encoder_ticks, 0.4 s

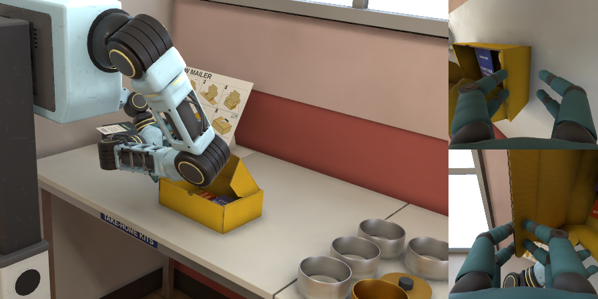R joints 30 15 -97 98 -61 -93 -80, 424 13 1003, 100 -2 1, 1 0 -100, 0, tips 18 -9 129, 19 6 130, -19 6 130, -19 -9 130. L joints 42 38 -70 76 93 -52 -72, 467 104 852, 0 -60 -80, 1 80 -60, 47, tips 19 31 131, 19 -32 131, -19 -32 131, -19 31 131. Torso joints 826. Base. Camera -642 -1048 1520, 72 60 -35, 66 -75 6
2388,2220,945,3163,1349,986,1133,0,18,-9,129,19,6,130,-19,6,130,-19,-9,130,2523,2483,1250,2913,3112,1452,1226,47,19,31,131,19,-32,131,-19,-32,131,-19,31,131,826,0,0,2048

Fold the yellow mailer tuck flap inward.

2362,2163,903,2964,1241,970,1271,0,18,9,119,19,-23,109,-19,-22,110,-19,19,111,2526,2472,1240,2900,3097,1452,1235,31,19,31,131,19,-21,130,-19,-21,130,-19,31,131,825,0,0,2048
